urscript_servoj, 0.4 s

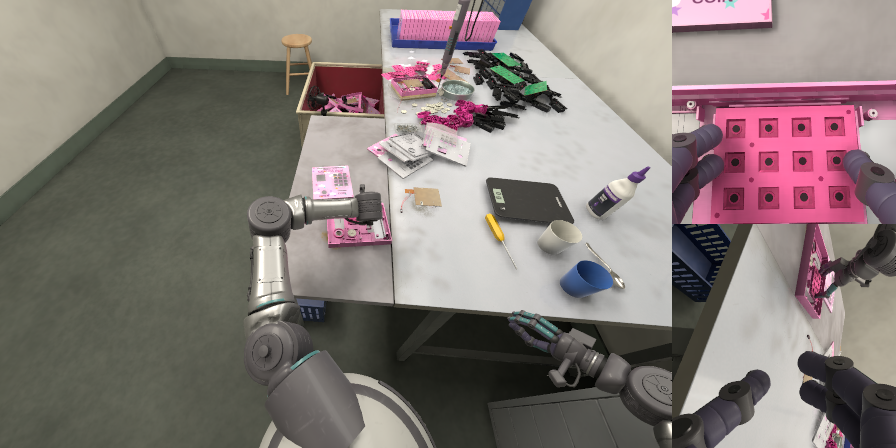R joints 110 43 67 91 -10 -47 -80, 380 -43 115, 0 91 -41, 0 41 91, 12, tips 0 -12 96, 8 12 97, -8 12 97. L joints 108 66 65 97 61 79 -8, 397 392 17, 34 47 -82, 75 -66 -7, 54, tips 0 33 96, 8 -33 97, -8 -32 96. Torso joints 129. Camera 28 57 610, 39 47 -79, 77 -64 0
servoj([1.9131, 0.7566, 1.1659, 1.5809, -0.1792, -0.8218, -1.3935]) # right
rq_move(217) # right
set_thumb([0.000, -0.012, 0.096]) # right
set_index([0.008, 0.012, 0.097]) # right
set_middle([-0.008, 0.012, 0.097]) # right
servoj([1.8900, 1.1587, 1.1426, 1.6947, 1.0597, 1.3786, -0.1328]) # left
rq_move(89) # left
set_thumb([0.000, 0.033, 0.096]) # left
set_index([0.008, -0.033, 0.097]) # left
set_middle([-0.008, -0.032, 0.096]) # left
set_torso([0.129])

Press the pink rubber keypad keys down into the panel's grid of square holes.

set_middle([-0.008, 0.011, 0.097]) # right
servoj([1.9004, 1.1620, 1.1453, 1.6950, 1.0654, 1.3852, -0.1411]) # left
rq_move(80) # left
set_thumb([0.000, 0.035, 0.095]) # left
set_index([0.008, -0.032, 0.097]) # left
set_middle([-0.008, -0.034, 0.097]) # left
